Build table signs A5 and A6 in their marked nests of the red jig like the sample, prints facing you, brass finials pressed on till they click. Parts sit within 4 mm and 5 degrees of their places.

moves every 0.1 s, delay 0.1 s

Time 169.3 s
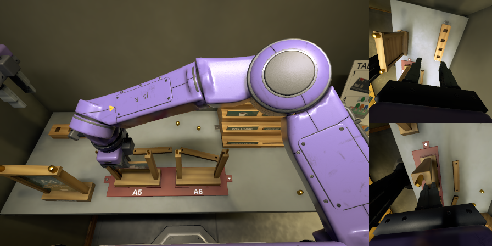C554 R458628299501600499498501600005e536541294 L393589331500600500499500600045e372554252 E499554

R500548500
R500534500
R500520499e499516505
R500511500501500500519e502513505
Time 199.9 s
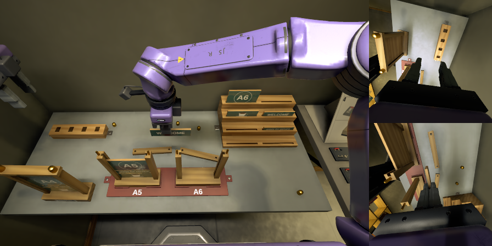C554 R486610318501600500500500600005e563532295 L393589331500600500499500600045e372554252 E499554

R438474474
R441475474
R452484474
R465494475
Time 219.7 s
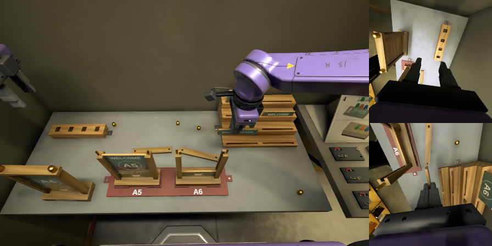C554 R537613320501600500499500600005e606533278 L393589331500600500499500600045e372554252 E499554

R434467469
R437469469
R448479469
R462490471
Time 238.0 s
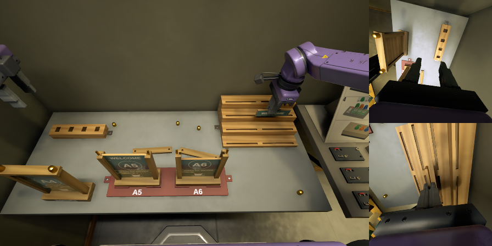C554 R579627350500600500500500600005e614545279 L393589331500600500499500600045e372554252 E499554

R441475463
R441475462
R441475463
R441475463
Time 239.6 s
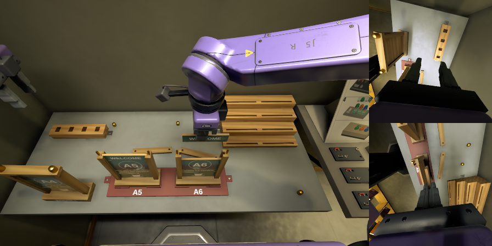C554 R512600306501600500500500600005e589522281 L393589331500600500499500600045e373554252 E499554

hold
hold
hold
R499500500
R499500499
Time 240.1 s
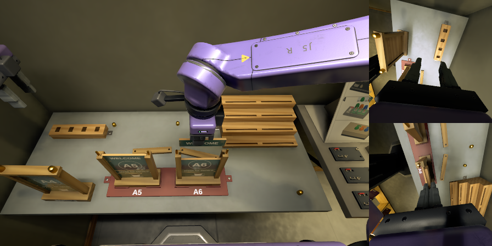C554 R511601304500600500500500600005e588522281 L393589331500600500499500600045e372554252 E499554

R500501493
R500503488500499500500
R500503486
R500503488
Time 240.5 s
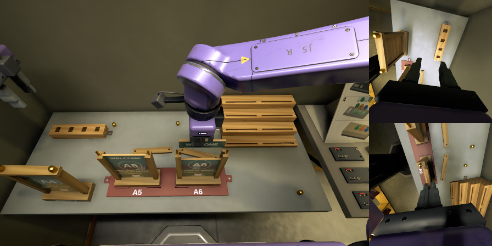C554 R510601303500600500500500600005e588522281 L393589331500600500499500600045e372554252 E499554

R500504492
R500505496
R500507498
R500509499
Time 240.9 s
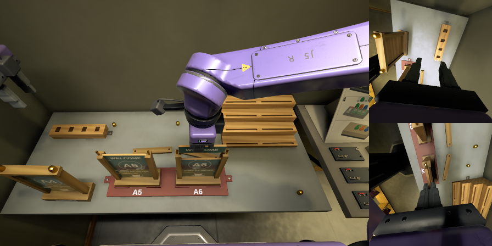C554 R510602300500600500499500600005e588522281 L393589331500600500499500600045e372554252 E499554

hold
hold
hold
hold
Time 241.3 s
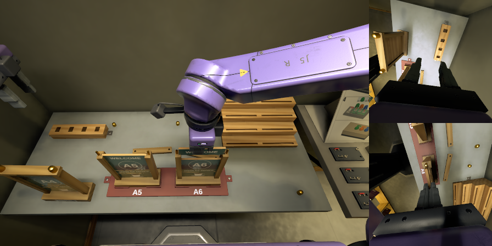C554 R510604300500600500499500600005e588522282 L393589331500600500499500600045e372554252 E499554

hold
R500509500
R500517500
R500522500
R500520500
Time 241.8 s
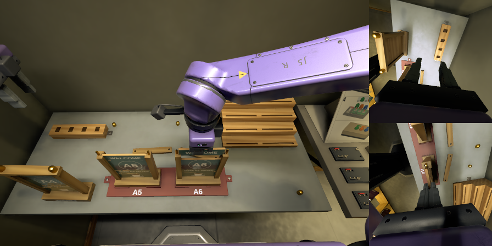C554 R510606300500600500499500600005e587523283 L393589331500600500499500600045e372554252 E499554

R500514500
R501509500500500501519
hold
hold
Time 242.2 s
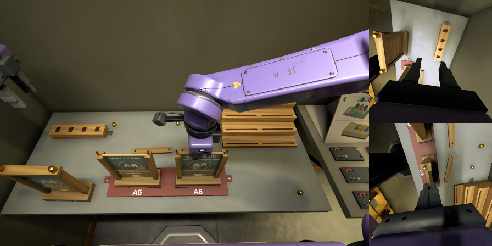C554 R510611300500600500499500600019e587525285 L393589331500600500499500600045e372554252 E499554

hold
hold
hold
R500487503500501500504
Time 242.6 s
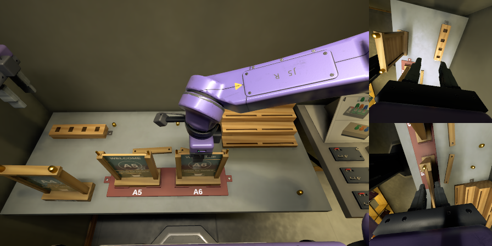C554 R510612300500600499499501600024e587525285 L393589331500600500499500600045e372554252 E499554

R502477510500503500524
R506475527500508500500
R511486543500513500500
R512510547500515499500
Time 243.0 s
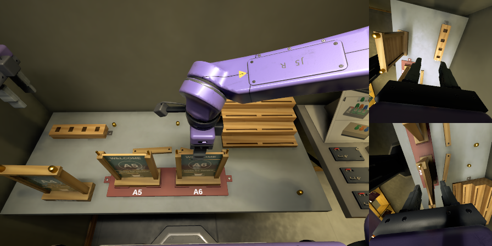C554 R511606304500600500503500600048e588524284 L393589331500600500499500600045e372554252 E499554

R511534541500513499500
R507554529501509499500e490519520
R505564521501506500500e488524523
R504569515501505500500e486527524
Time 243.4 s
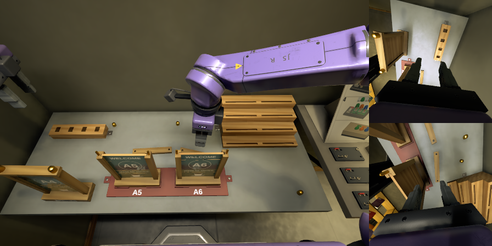C554 R514615316500600499516501599048e587528287 L393589331500600500499500600045e372554252 E499554

R504571514501505500500e486531524
R504571513500504500500e486534524
R503569513501504500500e486535522
R502560510501503501500e487531518
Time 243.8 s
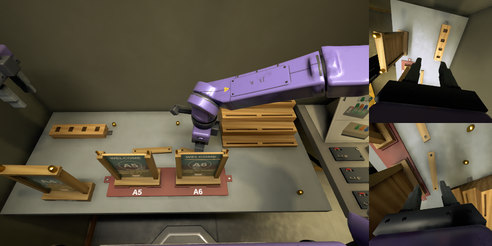C554 R516637321501600499521501598048e583537294 L393589331500600500499500600045e372554252 E499554

R502548508501503501500e490526514
R501531504
R501517502
hold
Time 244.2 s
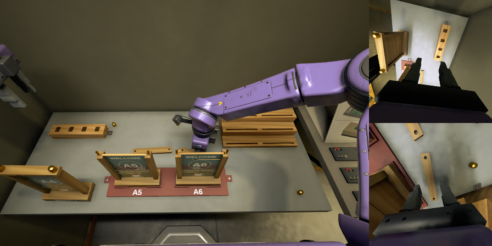C554 R516651323500600500524500597048e579545299 L393589331500600500499500600045e372554252 E499554

hold
hold
hold
R500509499
R500518499
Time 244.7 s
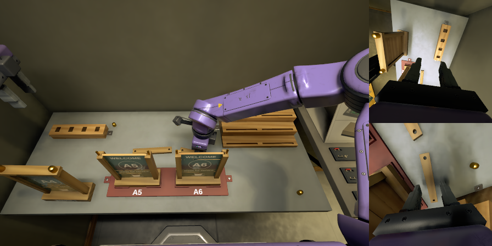C554 R516652323500600500524500597048e579546300 L393589331500600500499500600045e372554252 E499554

R500525499
R500525500
R500519500
R500512500500500500500
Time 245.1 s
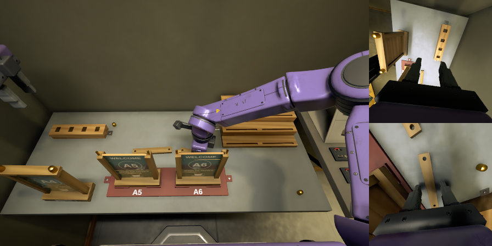C554 R516659323500600500524500597048e578550301 L393589331500600500499500600045e372554252 E499554

hold
hold
hold
R500500500500500500460
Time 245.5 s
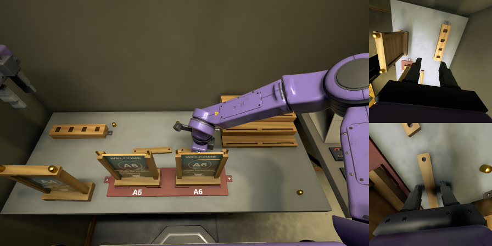C554 R516661323500600500524500597048e577552302 L393589331500600500499500600045e372554252 E499554

R500500500500500500460
R500500500500500500460
R500500500500500500490
R500500500500500500490
R500500500500500500490
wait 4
R500487499
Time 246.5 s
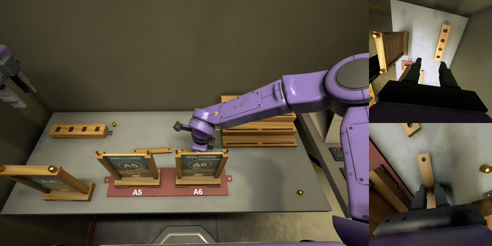C554 R516661323500600500524500597023e577552302 L393589331500600500499500600045e372554252 E499554

R500473498500499500500
R499455495500497500500
R498444491500494500500
R497437488500492500500
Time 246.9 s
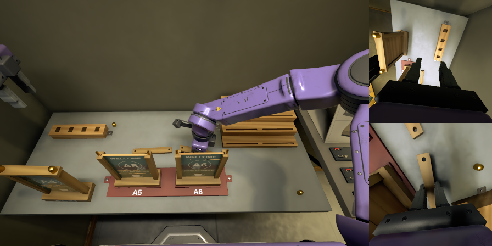C554 R516653322500600500523500597023e578548301 L393589331500600500499500600045e372554252 E499554

R497433487500491500500
R497432486499491499500
R497431486499491499500
R497431485499491499500
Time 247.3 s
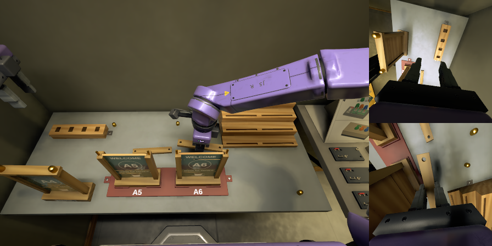C554 R515633319500600501514499599023e583537295 L393589331500600500499500600045e372554252 E499554

R497432485499491500500e510469474
R497433485499491500500
R497437485499491500500
R497450484500493500500
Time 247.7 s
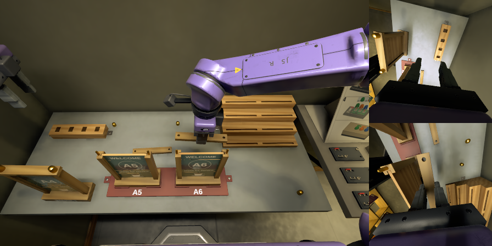C554 R514612314500600500505500600023e587528287 L393589331500600500499500600045e372554252 E499554

R498466483500495500500
R499483486
hold
R500498496499499500500
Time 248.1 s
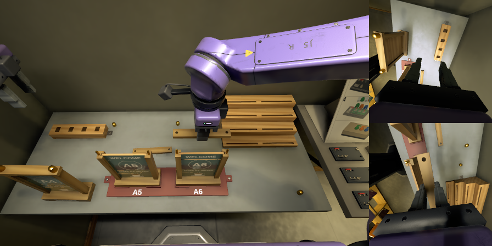C554 R513602310500600500499500600023e589523282 L393589331500600500499500600045e372554252 E499554

hold
hold
hold
R500500492
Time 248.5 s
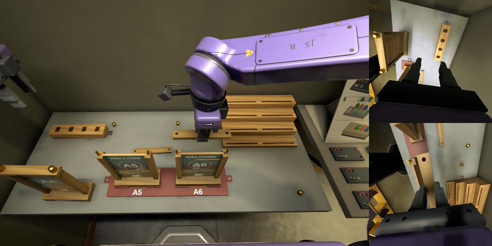C554 R513601309500600500498500600023e589523281 L393589331500600500499500600045e372554252 E499554

R500501485500500499500
R501501478
R501501475
R501501478
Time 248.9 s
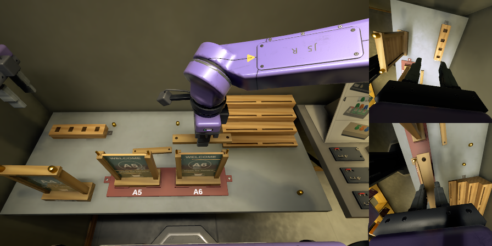C554 R513602305500600500498500600023e590522281 L393589331500600500499500600045e372554252 E499554

R501501484
R500503491
R500504496
R500507498
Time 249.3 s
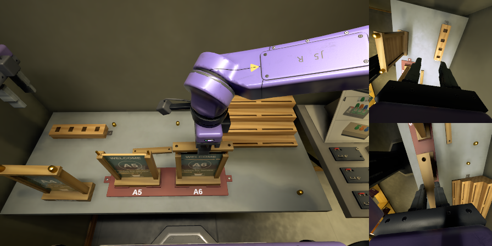C554 R513602300501600500498500600023e591522280 L393589331500600500499500600045e372554252 E499554

R500509499
hold
R500505500
hold
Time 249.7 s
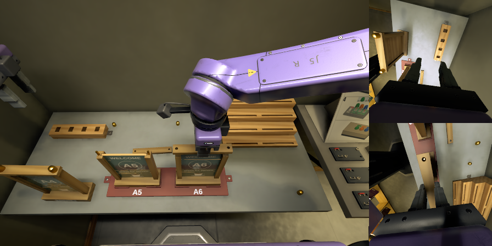C554 R513604300501600500498500600023e590522280 L393589331500600500499500600045e372554252 E499554

hold
hold
R501503500
R501507500
R501510500
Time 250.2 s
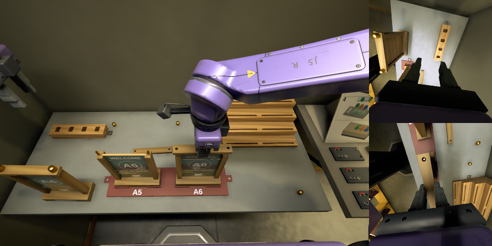C554 R513605300501600500498500600023e590522281 L393589331500600500499500600045e372554252 E499554

R500510500
R500507500
R499504500501500500523
R500502500
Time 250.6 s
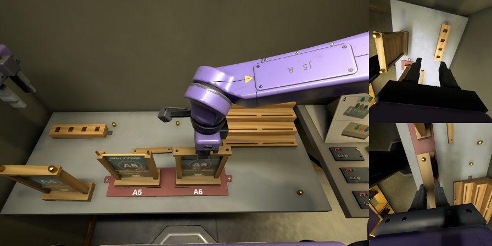C554 R514608300501600500499500600024e590523282 L393589331500600500499500600045e372554252 E499554

hold
hold
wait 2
R504487501 L512509499
R511474505 L525520499
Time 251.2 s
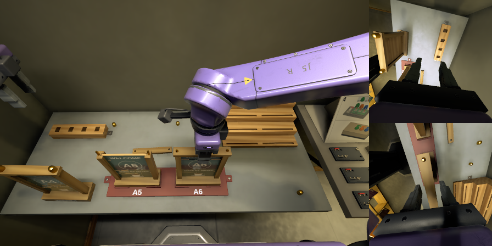C554 R514608300501600500498500600046e590523282 L393589331500600500499500600045e372554252 E499554

R529469513 L541533498
R548472521 L552542497500499500500
R563480527 L559547497
R570484531 L562549497500499500500
